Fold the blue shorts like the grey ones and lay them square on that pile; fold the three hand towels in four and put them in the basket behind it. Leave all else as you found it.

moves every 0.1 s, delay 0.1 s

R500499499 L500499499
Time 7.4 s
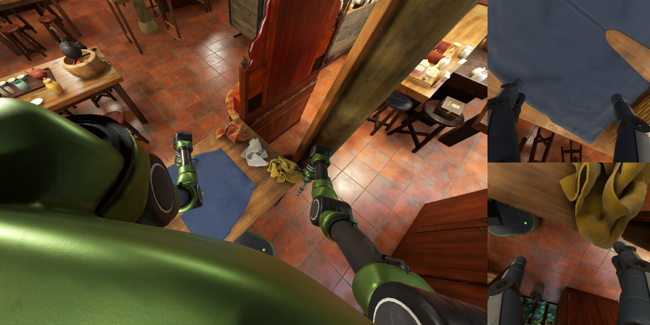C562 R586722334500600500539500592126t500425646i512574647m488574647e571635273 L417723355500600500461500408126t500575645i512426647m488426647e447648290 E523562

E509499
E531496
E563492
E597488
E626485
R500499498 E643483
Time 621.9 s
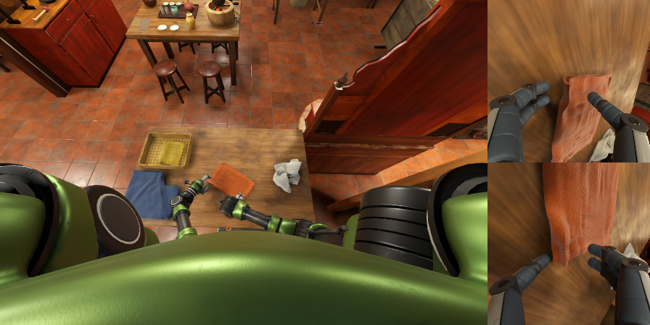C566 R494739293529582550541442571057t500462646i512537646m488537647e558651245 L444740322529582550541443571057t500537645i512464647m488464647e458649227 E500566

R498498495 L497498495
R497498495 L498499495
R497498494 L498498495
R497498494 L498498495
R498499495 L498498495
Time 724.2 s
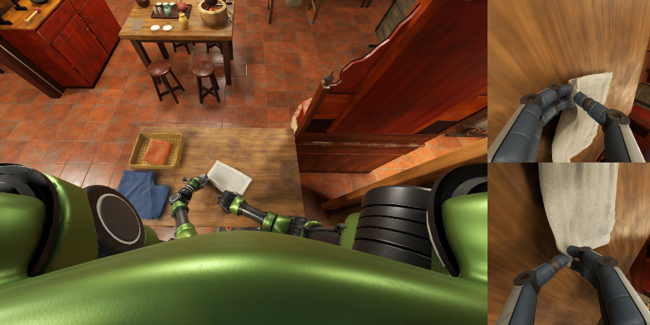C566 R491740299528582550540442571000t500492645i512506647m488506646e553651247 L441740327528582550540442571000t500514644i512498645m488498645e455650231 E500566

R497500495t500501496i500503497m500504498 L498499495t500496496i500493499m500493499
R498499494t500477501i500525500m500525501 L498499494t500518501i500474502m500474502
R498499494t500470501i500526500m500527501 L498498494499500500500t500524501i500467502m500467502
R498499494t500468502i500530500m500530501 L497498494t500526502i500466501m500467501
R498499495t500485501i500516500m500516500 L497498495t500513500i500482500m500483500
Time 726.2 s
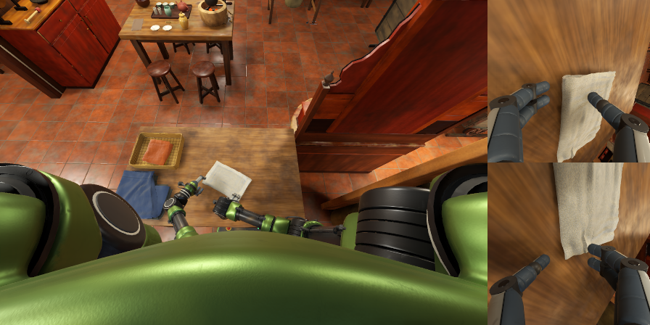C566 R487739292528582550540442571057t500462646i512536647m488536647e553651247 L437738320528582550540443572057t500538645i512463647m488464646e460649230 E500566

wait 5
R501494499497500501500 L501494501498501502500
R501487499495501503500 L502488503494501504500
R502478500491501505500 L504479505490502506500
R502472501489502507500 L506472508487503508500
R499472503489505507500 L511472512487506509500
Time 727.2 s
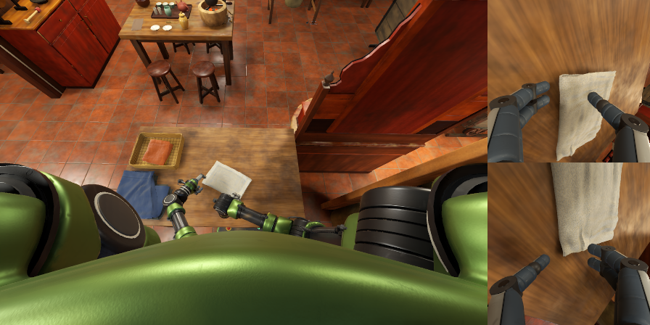C566 R487734292526586545543449574057t500462646i512536647m488536647e554651246 L437735321525587543543450575057t500538645i512463647m488464646e461648227 E500566

R496477504490509507500 L514475517489508509500
R494484504492513506500 L516482518492512508500
R492489504494516506500 L516488518494515506500
R492492504495517506500 L517491517495517506500
R492493505496518506500 L518493517496518505500
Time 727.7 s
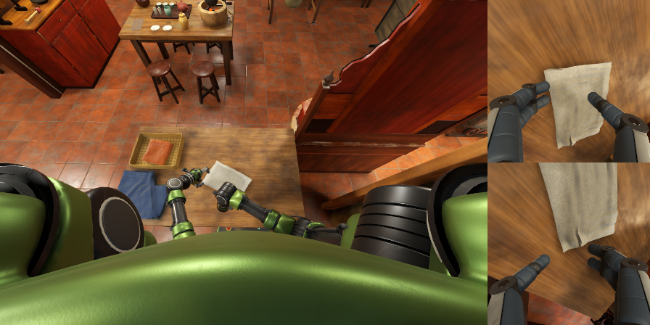C566 R484726293522593528560464571057t500462646i512536647m488536647e555651246 L443726328519595526561468572057t500538645i512463647m488464646e454649226 E500566

R492493505496519506500 L519493518496519505500
R491493505496519506500 L520493519496519505500
R491493505496519506500 L521494519496519506500
R491494505496518506500 L521494519496519506500
R491495505496518506500 L521495518496519505500
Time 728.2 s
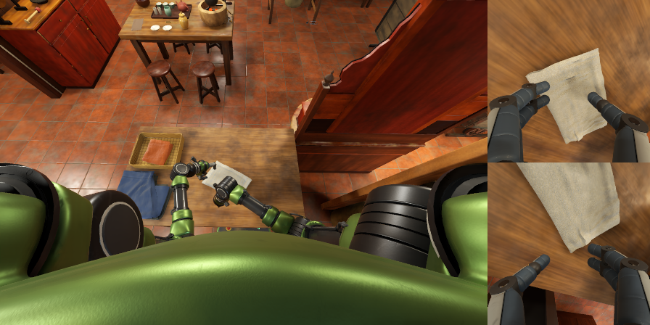C566 R480724295520596517580474554057t500462646i512536647m488536647e553651247 L451724335517597515581477555057t500538645i512463647m488464646e448651236 E500566

R491496505496518506500 L521495518496519505500
R491497506496519506500 L521496517496519505500
R491498507496519506500 L521496515496519505500
R491499508496519506500 L521498513496519505500
R491500508497519506500 L521500511497519505500
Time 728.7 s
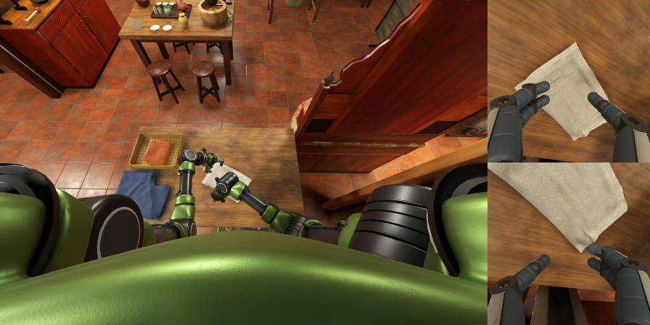C566 R477723297516598507592483534057t500462646i512536647m488536647e552651248 L459723342513599507593486534057t500538645i512463647m488464646e446651247 E500566

R492502509499519505500 L520502508498519504500
R492504509500519505500 L520504505499519503500
R492506510501519504500 L519506503500519503500
R492508510501519504500 L519507501501520503500
R492509511501519504500 L519508500501520502500
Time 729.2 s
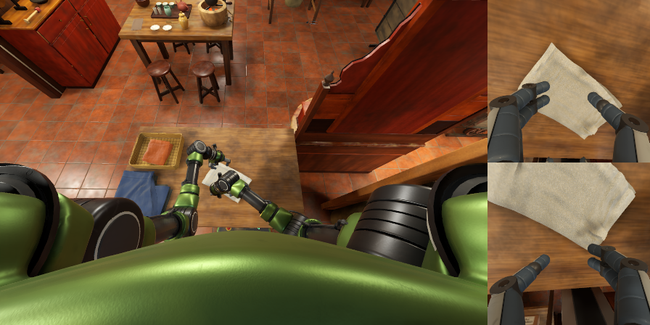C566 R472725302510599502599490506057t500462646i512536647m488536647e551651249 L467725345507600501600492505057t500538645i512463647m488464646e446650259 E500566

R492510511501519504500 L519509498500520502500
R492510512501519504500 L518510497500520502500
R492510513501519504500 L518510497500520503500
R492510513501519504500 L518510496500520503500
R492510512501520504500 L518510497501520503500
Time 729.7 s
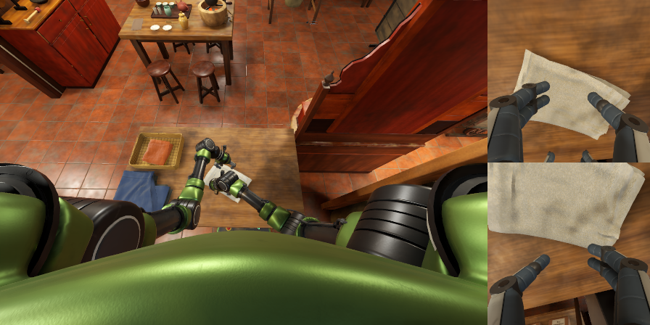C566 R469729307505600500598495481057t500462646i512536647m488536647e549651251 L474729344505600500598496479057t500538645i512463647m488464646e447649264 E500566

R492511512501520504500 L518511496500520502500
R492510512501519504500 L518510497501519502500
R493509510500516503500 L515509497500516502500
R495507507500512502500 L512506497500513502500
R497504504500507501500 L507504498500508501500
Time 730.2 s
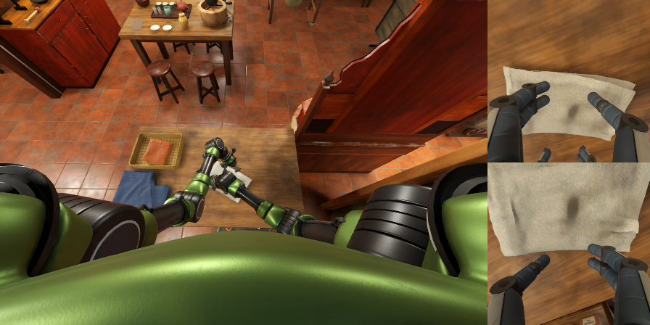C566 R466733312500600500590499456057t500462646i512536647m488536647e546650253 L481733343501600500589499454057t500538645i512463647m488464646e450647271 E500566

R498501502501504501500 L504501498
hold
hold
hold
hold
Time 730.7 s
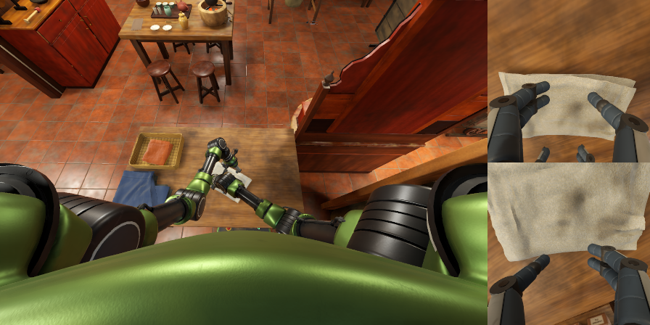C566 R465734313499600500587501451057t500462646i512536647m488536647e545650254 L482734343500600500586500450057t500538645i512463647m488464646e451647273 E500566

R502505500500500499500 L500505499500500501500
R503510501501500498500 L500510499499499501500
R504514502 L501514498499499502500
R503515502502500498500 L501515498499499502500
R503516503502500498500 L501516498499499502500
R503515502 L501515498499499502500
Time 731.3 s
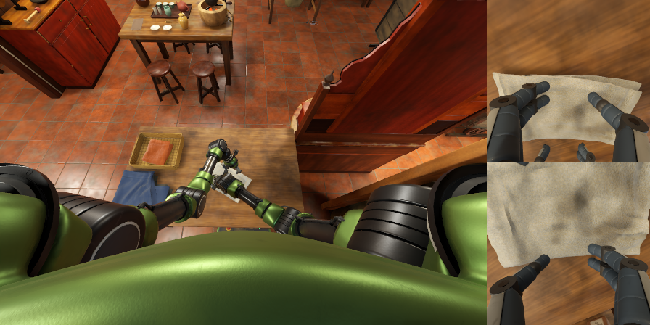C566 R466738313501600501587500451057t500462646i512536647m488536647e544650255 L482738343499600499587500450057t500538645i512463647m488464646e452646275 E500566

R502510501501500498500
L500505498
hold
R501500499
hold
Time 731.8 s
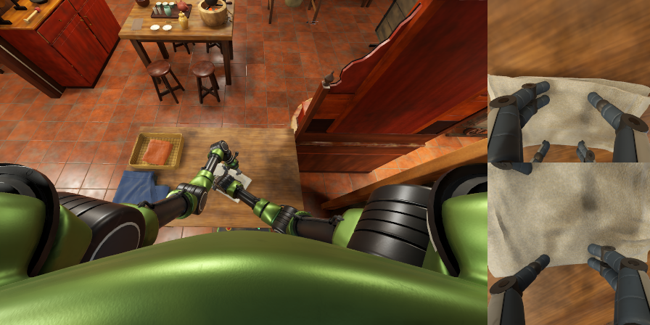C566 R467742314504600503587498451057t500462646i512536647m488536647e542649256 L482742342497600498587501451057t500538645i512463647m488464646e453645277 E500566

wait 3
R500501499 L501501500
R500503499 L501503500
R500504499 L501504499
R500504500 L501504499
R500504500 L501504499
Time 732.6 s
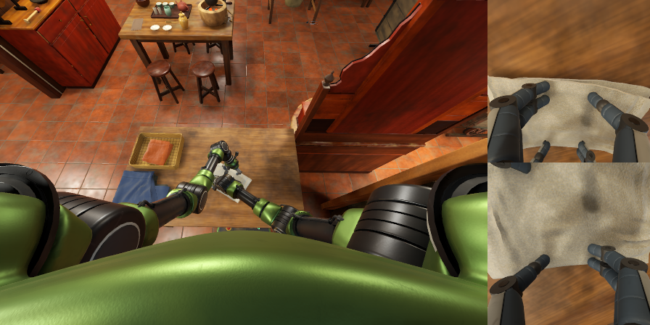C566 R467743314504600503587498451057t500462646i512536647m488536647e541649256 L482743343497600498587501451057t500538645i512463647m488464646e453644279 E500566

R500504500 L500504499
R500505499 L500505499
R500499499 L500499499i500501500
Ri500499500 Lt500499500m500501500
hold
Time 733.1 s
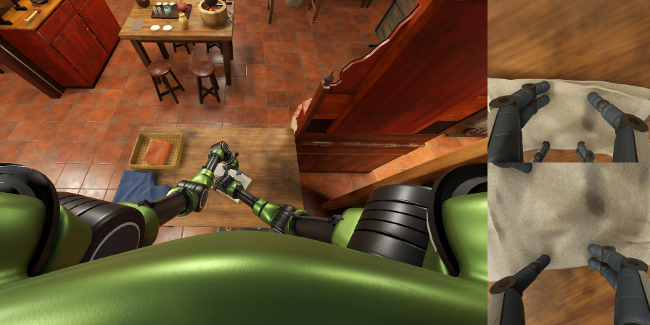C566 R466744315504600503587498451056t500463645i512537647m488536647e541649257 L482744343497600498587501451057t500537645i512463646m488464646e453644280 E500566

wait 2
Lt500500501
hold
R501501499 L500501498
hold
R500502499 L500502498
hold
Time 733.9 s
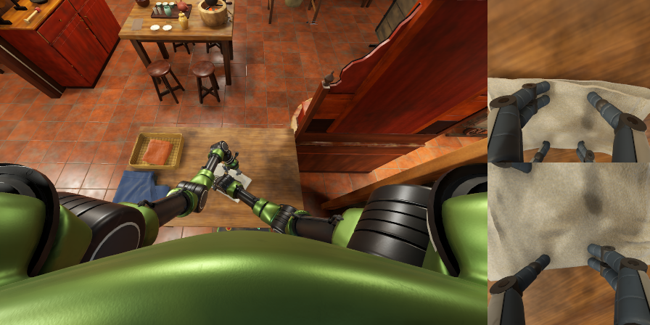C566 R467744314504600503587498451056t500463645i512536647m488536647e541649257 L482744343497600498587501451056t500537646i512464646m488464646e453644279 E500566

R500502499m500499500
hold
L500502499
hold
Lt500500499
hold
Li500501501
hold
Rt500505500i500495500m500495500 Lt500495500i500505500m500505500
hold
Ri500495500m500495500 Li500506499
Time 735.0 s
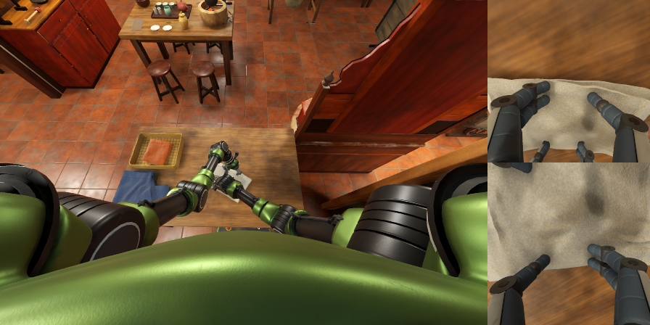C566 R466744315504600503587498451054t500464645i512535647m488535647e541649257 L482744343497600498587502451054t500536645i512465647m488465647e453644280 E500566

R501502499t500505500i500495500m500495500 Lt500495500i500505500m500505500
Rt500505500i500495500m500495500 Li500505500m500505500
Rt500505500i500495500m500495500 Lt500496500i500505500m500505500
Rt500505500i500495500m500495500 L500502499t500496500i500505500m500505500
Rt500505500i500495500m500495500 Lt500496500i500505500m500505500
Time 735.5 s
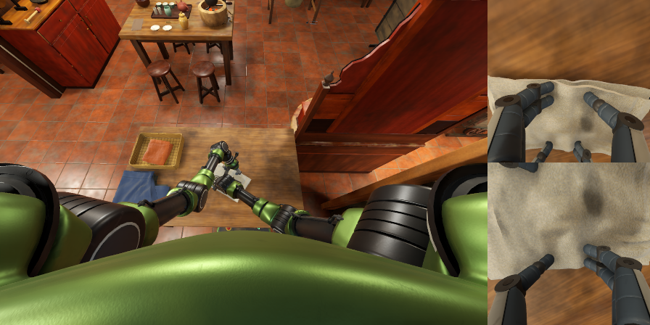C566 R466744315504600503587498451043t500470645i512529647m488529647e541649257 L482744343497600498587501451043t500531645i512471646m488471647e453644280 E500566

Rt500505500i500495500m500495500 Lt500496500i500505500m500505500
Rt500505500i500495500m500495500 Lt500496500i500505500m500505500
Rt500505500i500494500m500495500 Lt500496500m500505500
Rt500505500i500494500m500495500 Lt500496500i500504500m500505500
Rt500505500i500494500m500495500 Lt500496500i500504500m500505500
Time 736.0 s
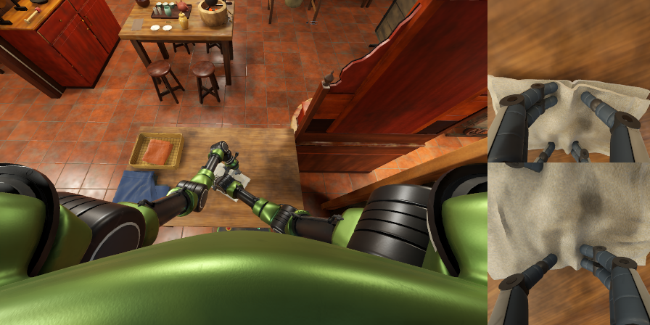C566 R466744315504600503587498451032t500474646i512524647m488524647e541649257 L482744343497600498587501451034t500527645i512476646m488476647e453644280 E500566

Rt500506500i500494500m500495500 L500501499t500496500i500504500m500505500
Rt500506500i500494500m500495500 Lt500496500i500504500m500505500
Rt500506500i500494500m500495500 Lt500496500i500504500m500505500
R501502499t500506499i500494499m500495500 L500502499t500496500i500504500m500505500
Rt500506499i500493499m500495500 Lt500496500i500504500m500505500
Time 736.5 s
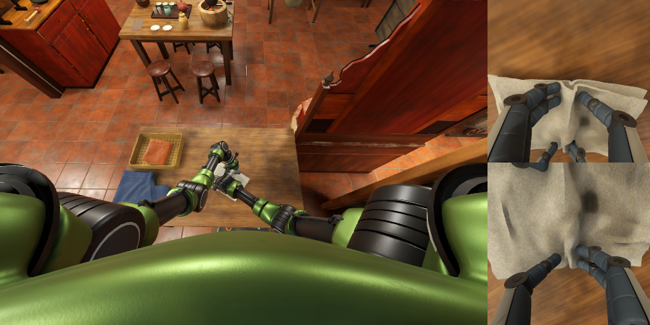C566 R466744315504600503587498451020t500480646i512518647m488518646e541649257 L482744343497600498587501451024t500522645i512480646m488482647e453644280 E500566

Rt500506499m500495500 Lt500496500i500504500m500505500
Ri500494500m500495500 Lt500496500i500504500m500506499
Rt500500499i500494500m500495500 Lt500495500i500504500
Rt500499500i500494500m500494500 Lt500499500i500504500m500506499
Ri500492499 L500501499i500505500
Ri500498499m500494500 Lt500501500m500505500
Rm500493500 L500502499i500505500m500505500
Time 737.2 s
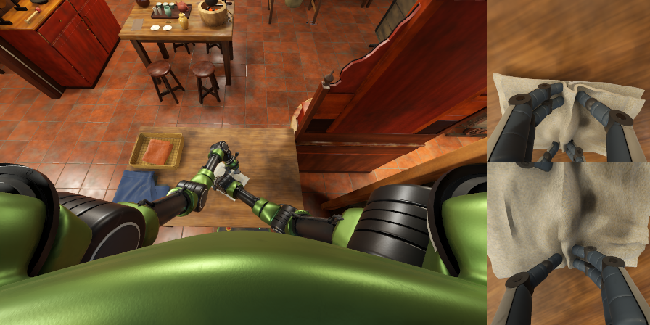C566 R467744315504600503587498451013t500481646i512512648m488512647e541649257 L482744343497600498587502451017t500520646i512485647m488488647e453644280 E500566

R500501499m500493499 Li500505500m500506500
Rt500511496i500489496m500491496 Li500506500m500507500
R500502499t500524489i500479491m500482490 Lt500499500i500506500m500504499
Rt500534480i500471485m500474484 L500502498i500507500m500502499
Rm500476486 Li500507499
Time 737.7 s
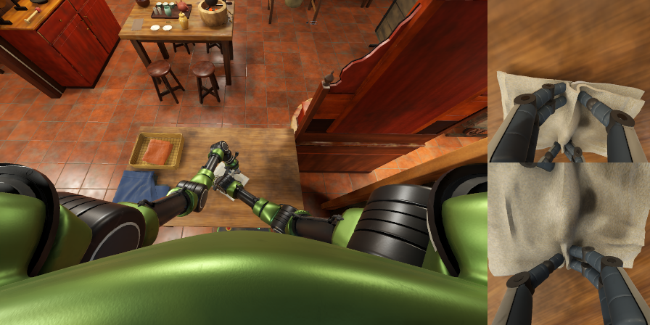C566 R467744315504600503587498451005t500486644i512509646m488507646e541649257 L482744343497600498587502451015t500522646i512489648m488490648e453644280 E500566

Rt500529483 L501501498t500496499i500505498m500505498
Lt500482493i500514493m500515494
L501502498t500470486i500523488m500524488
R500502499 Lt500466481i500526485m500527485
Lt500470483
hold
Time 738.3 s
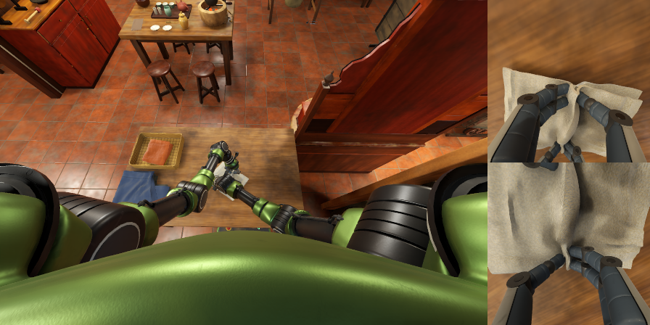C566 R467744315504600503587498451004t500486644i512508646m488507645e541649257 L482744343497600498587502451005t500516644i512494646m488494646e453644279 E500566

hold
hold
hold
hold
L500501499
hold
R500502499
L501502499
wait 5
R500501499
hold
R500502499
hold
hold
hold
R500501499
hold
hold
R500494499500500501500 L500494499
R501484499500499501500 L500485499
R501471500501499502500 L501472500500499500500
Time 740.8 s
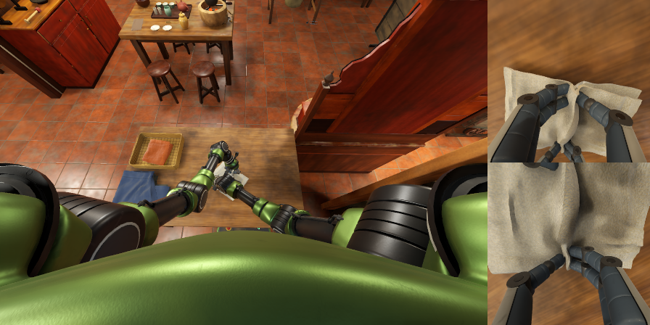C566 R467744315504600503587498451004t500486644i512508646m488507645e541649257 L482743343497600498587502451005t500516643i512494645m488494646e453644279 E500566

R503460501 L502461503499498499500
R506454504501497501500 L504454506499497498500
R511453508500496499500 L506453511499495498500
R514455513499494498500 L509455516500494497500
R518457517499493497500 L511457520500493497500
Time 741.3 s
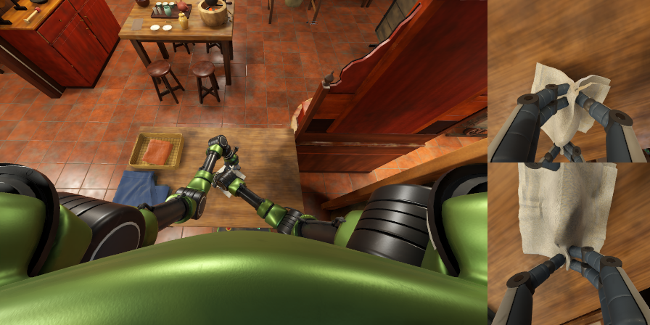C566 R469727317502600504589500454004t500486644i512508646m488507645e548651253 L483727345499600497589500455004t500516643i512494645m488495646e452646274 E500566

R520460521499493497500 L513460524499493497500
R523464523499492497500 L514464527499492497500
R527469526499491497500 L517469530500491497500
R530475529499490497500 L519475532500490497500
R532480531500489497500 L520480534500489497500
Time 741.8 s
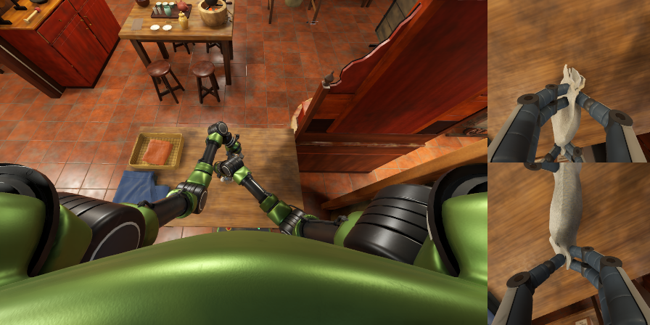C566 R477713325505600503593496463004t500486643i512508646m488507645e549651253 L488713354503600496593496463004t500516643i512494645m488495646e453644279 E500566

R532484533500488497500 L521483536500488497500
R533487533500488497500 L521486536500487496500
R533489534499488497500 L522488536500487496500
R534490534499489496500 L522490536501488497500
R534490534499489496500 L522490536501489497500
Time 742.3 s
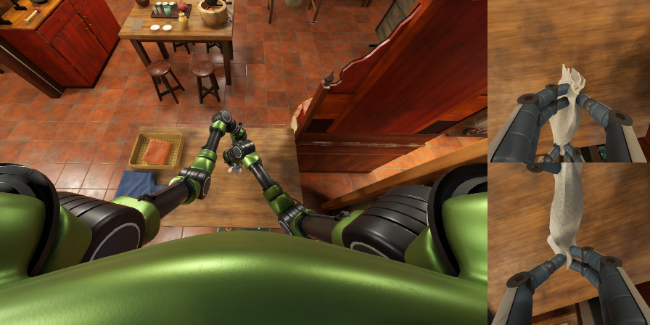C566 R491706340509600503598492480003t500486643i512508646m488506645e547649261 L497706371509600497598491481004t500515643i512495645m488495646e457636293 E500566

R534490534500489497500 L522490537501489497500
R533491533500489497500 L521491536501489497500
R528493528500491498500 L518492530500490497500
R522494522500493498500 L514493523500492498500
R514496513 L508495513
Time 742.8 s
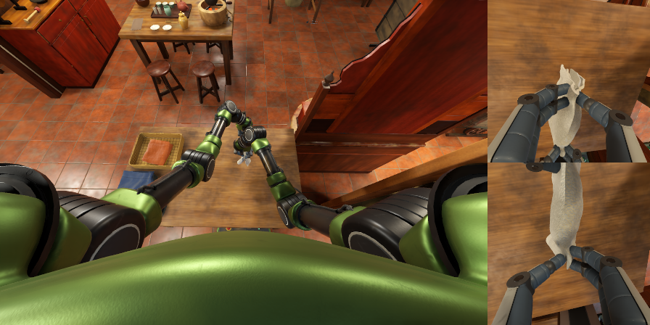C566 R503703352512599504599488494003t500487643i512508646m488506645e546648268 L505703384513599499599487494003t500515643i512495645m488495646e461628304 E500566

R507498505500497499500 L504497506
hold
hold
hold
hold
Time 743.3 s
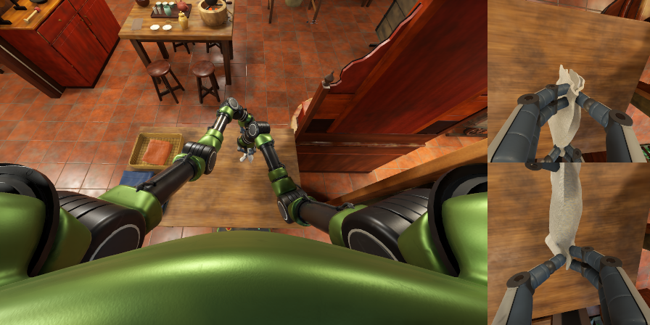C566 R507702356513599505599487498003t500487643i512508646m488506645e546647271 L507702388513599499599487498003t500515643i512495645m488495646e462624308 E500566

hold
hold
hold
hold
hold
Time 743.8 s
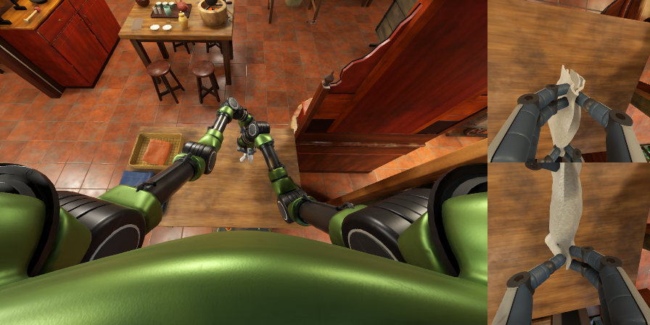C566 R507702356513599505599487498003t500487643i512508646m488506645e546647271 L507702388514599499599486498003t500515643i512495645m488495646e462624308 E500566

hold
hold
hold
B500501500
B500506500
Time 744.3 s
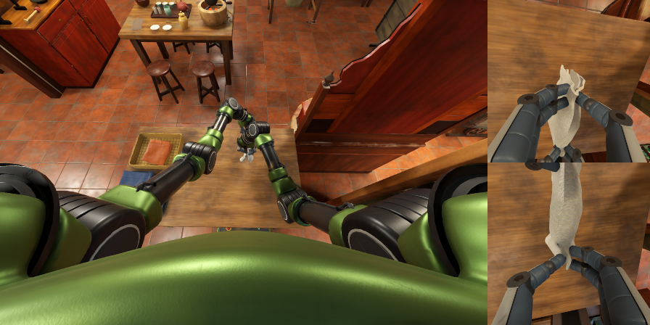C566 R507702356513599505599487498003t500487643i512508646m488506645e546647271 L507702388514599499599486498003t500515643i512495645m488495646e462624308 E500566

B500515500
B500525500
B501535499
B501543499
B501551499
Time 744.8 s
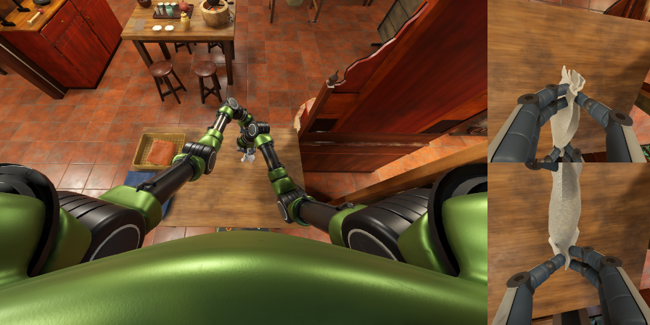C566 R505702356513599505599487498003t500487643i512508646m488506645e544647271 L506702388513599499599487498003t500515643i512495645m488495646e459624308 E500566

R498499499 B500557500
B501562499
B501565499
B501568499
B500569499
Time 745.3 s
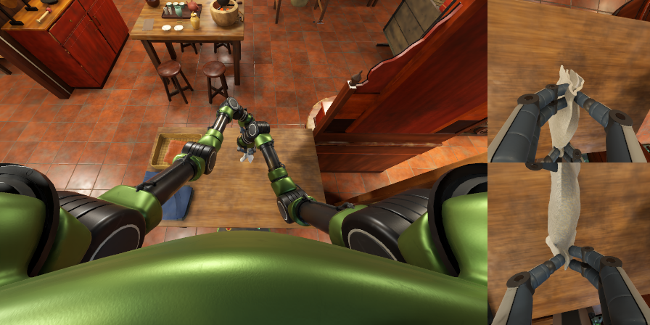C566 R507702356513599505599487498003t500487643i512508646m488506645e546647271 L507702388513599499599487498003t500515643i512495645m488495646e462624308 E500566

B501568499
B501566499
B501563499
B501558499
B501551499
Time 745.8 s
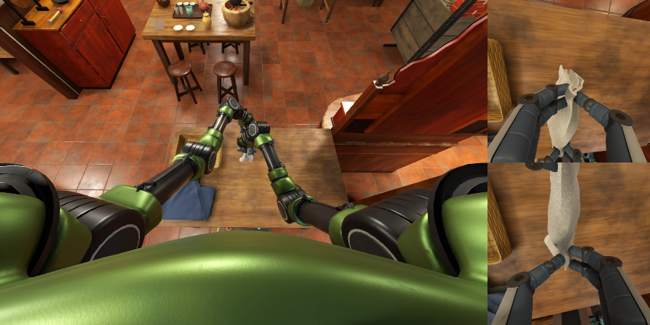C566 R507702356513599505599487498003t500487643i512508646m488506645e547647271 L508702388514599499599486498003t500515643i512495645m488495646e463624308 E500566

B501544500
B500536500
B500527500
B500517499
B500508500
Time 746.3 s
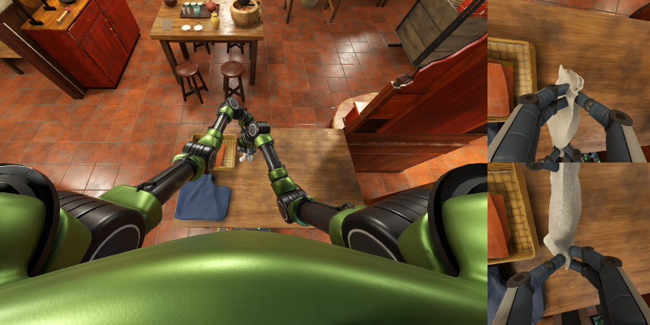C566 R508702356514599505599487498003t500487643i512508646m488506645e548647271 L508702388514599499599486498003t500515643i512495645m488495646e464624308 E500566

hold
hold
hold
hold
hold
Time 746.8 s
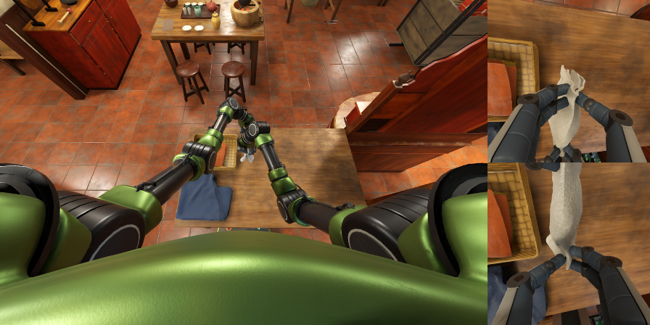C566 R507702356513599505599487498003t500487643i512508646m488506645e546647271 L507702388513599499599487498003t500515643i512495645m488495646e461624308 E500566

hold
hold
hold
R501499499e499503502 L501498498e500503501
Re499507502 Le500508500
